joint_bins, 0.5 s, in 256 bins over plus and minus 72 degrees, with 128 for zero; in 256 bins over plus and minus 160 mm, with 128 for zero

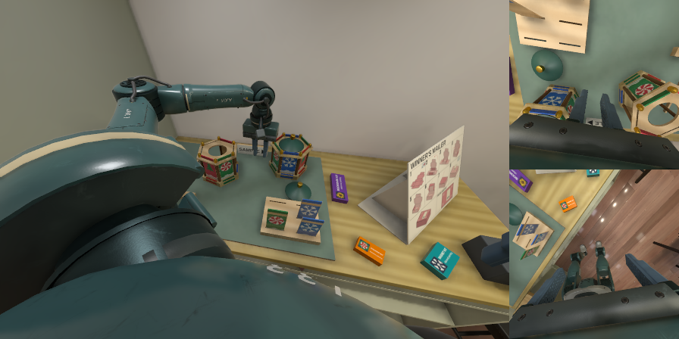R joints 119 41 -88 119 -60 97 -99, 329 -126 397, 0 0 -100, 0 -100 0, 110. L joints 88 75 -92 100 -92 86 58, 429 414 205, 1 1 -100, -53 85 0, 25. Torso joints 482. Base. Head 48 44. Camera 84 61 594, 48 54 -69, 74 -67 0

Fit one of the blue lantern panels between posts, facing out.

128 128 128 128 128 128 128 255 127 107 128 141 127 128 80 57 128 128 128 128 128 128
